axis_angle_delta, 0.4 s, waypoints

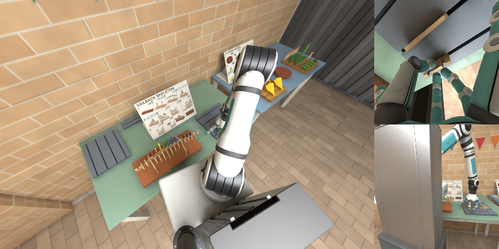R 385 -292 57, 0 0 -100, -97 -25 0, 17, tips 0 -16 147, 113 -37 129, 10 14 147, -10 14 147, -113 -37 129. Base. Camera 7 155 913, 51 -23 -83, -41 -91 0

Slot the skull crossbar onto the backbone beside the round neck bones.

position: 0.0 0.0 -0.6; rotation: -0.23 -0.57 -0.79 0.6; gripper: 0.0; thumb: 0.0 0.8 0.0; index: 0.0 0.0 0.0; middle: -0.5 -0.7 0.0; ring: 0.5 -0.7 0.0; little: 0.0 0.0 0.0
